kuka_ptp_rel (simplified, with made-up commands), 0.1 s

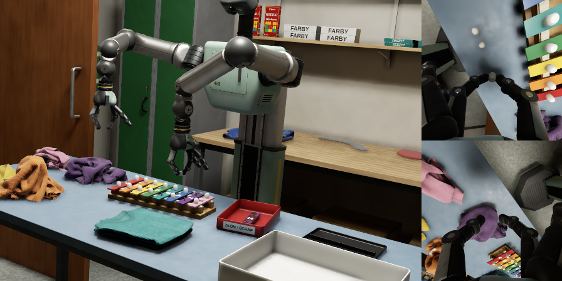R joints 119 68 -121 115 -82 8 -19, 448 -383 985, 0 0 -100, -90 43 0, 24, tips 0 -22 145, 23 102 129, 0 20 147, -23 102 129. L joints 104 12 -120 114 -60 4 -4, 401 34 883, -5 1 -100, 97 -23 -5, 11, tips 0 16 145, 23 -96 134, 0 -13 147, -23 -94 136. Torso joints 755. Base. Camera 1764 1395 1380, -73 -66 -19, -68 73 8

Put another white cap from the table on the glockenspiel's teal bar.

R: PTP_REL {A1 -0.03, A2 -0.03, A3 -0.01, A4 -0.06, A5 0.03, A6 0.00, A7 -0.03}
L: PTP_REL {A1 0.23, A2 1.71, A3 -0.31, A4 -2.55, A5 -0.34, A6 1.26, A7 -0.75}
L: GRIP(0.0)
